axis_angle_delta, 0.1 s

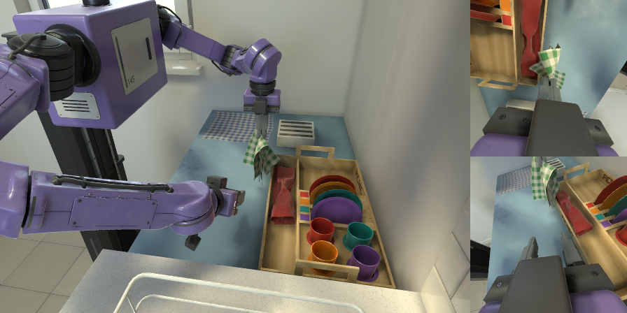R 394 -189 956, 15 83 -53, 98 -18 0, 48. L 446 40 1003, 2 0 -100, -100 3 -2, 3. Base. Camera 512 -716 1405, -16 83 -54, 98 18 -2

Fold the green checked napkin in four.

right position: 0.0 0.0 0.0
left position: -0.8 0.0 -3.0; rotation: 0.04 -0.50 -0.87 6.7; gripper: 0.3
base: 0.0 0.0 0.0
